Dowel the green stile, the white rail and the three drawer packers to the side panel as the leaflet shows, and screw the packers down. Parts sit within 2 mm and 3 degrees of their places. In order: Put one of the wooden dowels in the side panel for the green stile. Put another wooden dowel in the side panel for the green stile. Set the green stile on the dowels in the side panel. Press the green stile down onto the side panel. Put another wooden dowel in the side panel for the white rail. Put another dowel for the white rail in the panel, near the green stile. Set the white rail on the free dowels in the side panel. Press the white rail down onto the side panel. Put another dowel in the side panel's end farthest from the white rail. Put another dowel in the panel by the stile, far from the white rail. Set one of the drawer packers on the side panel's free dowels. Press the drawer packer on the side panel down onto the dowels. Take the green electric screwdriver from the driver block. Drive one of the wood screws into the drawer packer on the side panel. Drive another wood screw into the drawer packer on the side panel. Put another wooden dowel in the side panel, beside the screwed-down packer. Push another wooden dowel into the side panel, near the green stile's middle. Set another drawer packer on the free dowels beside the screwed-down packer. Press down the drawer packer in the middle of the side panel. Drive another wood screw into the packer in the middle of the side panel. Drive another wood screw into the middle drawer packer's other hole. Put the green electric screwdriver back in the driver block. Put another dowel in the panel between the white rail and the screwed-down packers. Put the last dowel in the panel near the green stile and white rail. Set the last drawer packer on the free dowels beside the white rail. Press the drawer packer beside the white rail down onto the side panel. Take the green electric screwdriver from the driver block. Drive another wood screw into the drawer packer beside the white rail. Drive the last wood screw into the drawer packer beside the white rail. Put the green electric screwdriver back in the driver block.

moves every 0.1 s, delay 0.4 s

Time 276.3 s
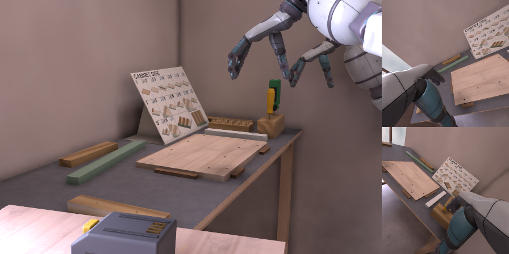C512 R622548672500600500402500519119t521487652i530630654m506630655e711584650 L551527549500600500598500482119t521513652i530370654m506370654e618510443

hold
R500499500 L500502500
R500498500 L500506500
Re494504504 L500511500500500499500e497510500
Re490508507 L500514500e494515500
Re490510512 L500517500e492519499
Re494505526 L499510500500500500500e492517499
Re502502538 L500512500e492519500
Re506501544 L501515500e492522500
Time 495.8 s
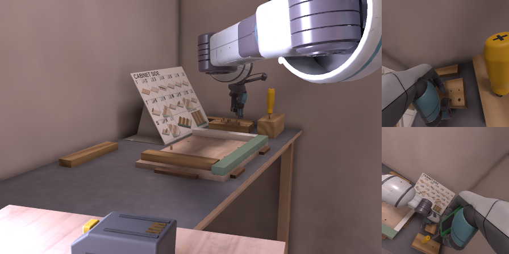C512 R589488674500600500411500545035t506527651i529578654m507587655e708465611 L552588695500600499507499400005t525460633i527423635m509446592e522515561

hold
L500506500
L500512500500499500500
L501514500
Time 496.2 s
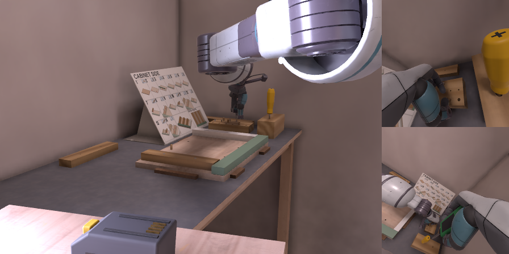C512 R589488674500600500411500545035t506527651i529578654m507587655e708465611 L552589695500600500507500400005t525460633i527423635m509446592e522515560

L500510501
L500505500
hold
hold
hold
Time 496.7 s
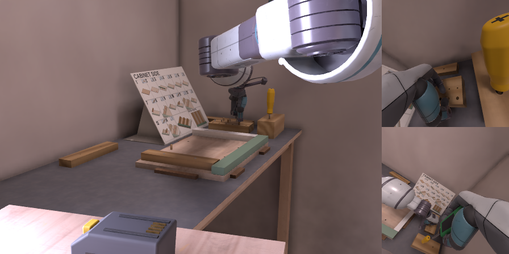C512 R589488674500600500411500545035t506527651i529578654m507587655e708465611 L552592695500600500508500400005t525460633i527423635m509446592e523517560

L501501500t500499500i500501500
L501501500500501501500t499495501i500505501
hold
Li501505500
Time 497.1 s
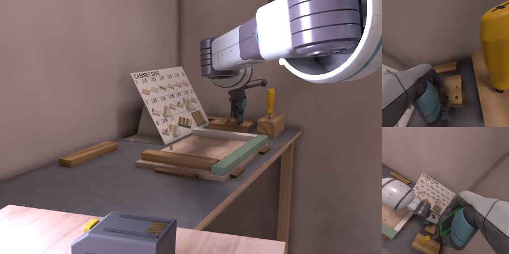C512 R589488674500600500411500545035t506527651i529578654m507587655e708465611 L552594695500600500508500400005t525460633i527423635m509446592e523518560

L500499499t500497500i501506500
Lt501497500i501506500
Lt500496500i500505500
Rt508533492 Lt500500499i500501499
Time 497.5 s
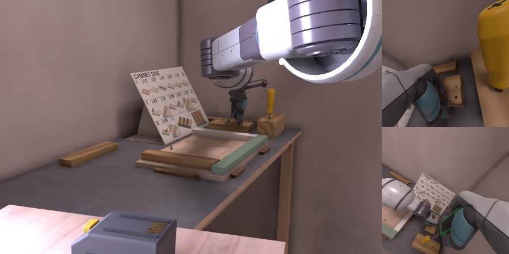C512 R589488674500600500411500545035t506527651i529578654m507587655e708465611 L552594695499600500507500400000t524457633i527427636m509446592e524518561

Lt500499498i500503497m500500499
Lt501498498i501504497m500501496
hold
Lt501497499m500500496
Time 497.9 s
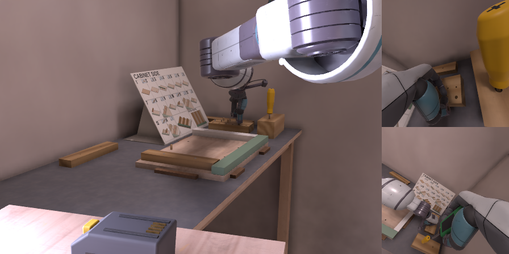C512 R589488674500600500411500545035t506527651i529578654m507587655e708465611 L552594695499600500507500400000t524454634i527432637m509446592e523518560

Lm500500496
Lm500500496
hold
L500497500m500500496
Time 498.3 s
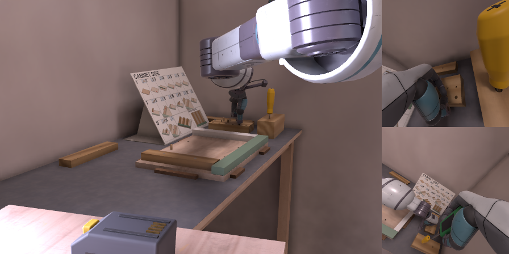C512 R589488674500600500411500545035t507527652i529578654m507587655e708465611 L552594695499600500507500400000t524454633i527433636m509446589e523518560

L500494500
L500489500
L500486499m500499499e495490500
L500482499t500497499e494487500
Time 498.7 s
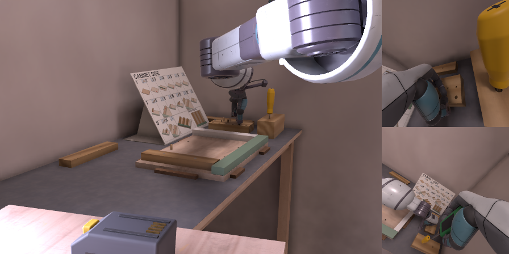C512 R589488674500600500411500545036t507527652i529578654m507587655e708465611 L552594695499600500507500400000t524454633i528433636m509446585e523518560

L500478498t500498499i500502499m500499501e492486500
L498476492m500500502
L495477482500501499500m500500503
L491485464500503499500e450498477
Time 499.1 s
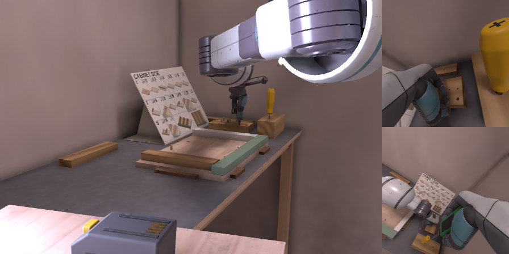C512 R589488674500600500411500545036t507527652i529578654m507587655e708465611 L552590695499600500507500400000t524454633i528433636m509446581e522516560

L487495447499504499500e439508466
Rt506533491m500484494 L484502436499504499500t500497499i501503499e435509459
L484502432499505499500e439503456
L485502431499505500500i501504498m500500499e444500454
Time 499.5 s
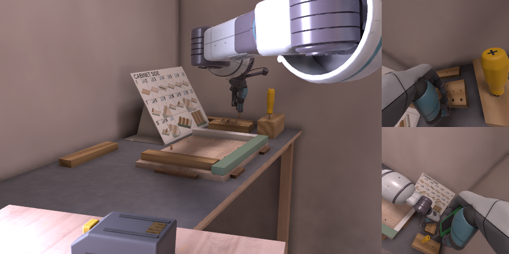C512 R589488674500600500411500545036t507527652i529578654m507587655e708465611 L551581692499600501507501400000t524454633i527433636m509445583e514510558

L486502431498505499500t500496498m500500498e450500453
L486504431498505499500m500500497e454501452
L484502432498505499500e458499451
L484503431498505499500e461499449
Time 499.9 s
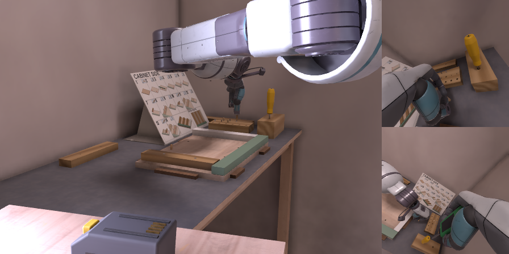C512 R589488674500600500411500545035t507527652i529578654m508587655e708465611 L546580668499600501501501400000t524454633i528433636m509445584e489512542

L484503431498505500500e464498448
L485503431498505500500e468498446
L486502431498505499500e471497444
L485502431498505499500e473496441
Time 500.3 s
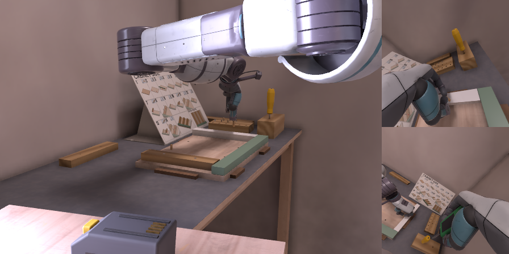C512 R589488674500600500411500545035t506527651i529578654m508587655e708465611 L540580640499600502494502400000t524454633i528433636m509445581e469512522

L485505432498505500500e477498441
L488509446498504500500e483500451
L492514463498503499500e491503466
L496517481e496506483
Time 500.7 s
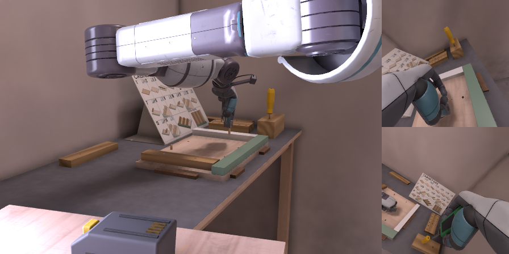C512 R589487674500600500411500545035t506527651i529578654m508587655e708465611 L534581612499600502487501401000t524454633i528433636m509445581e455512499

L499514493499501500500e499506494
L500510498t501497499e501505500
L500504500i500503499m500500502e501501501
hold
